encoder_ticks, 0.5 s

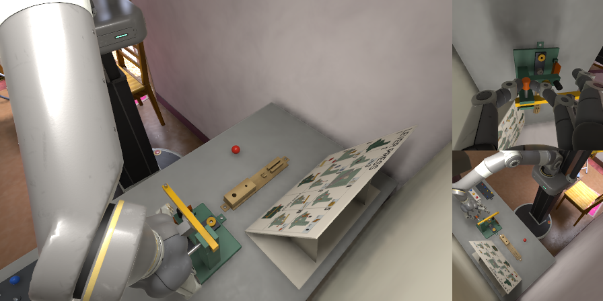R joints 2 62 -16 69 8 75 133, 695 -69 180, -14 22 -97, -99 -1 14, 10, tips 0 -21 176, 30 95 176, 0 13 178, -30 95 176. Torso joints 913. Camera 860 -82 667, -51 39 -76, 61 79 0
2067,2759,1861,2829,2135,2905,3556,10,0,-21,176,30,95,176,0,13,178,-30,95,176,913

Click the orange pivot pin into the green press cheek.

2059,2756,1862,2835,2138,2900,3562,0,0,-7,171,30,95,176,0,-8,169,-30,96,176,913
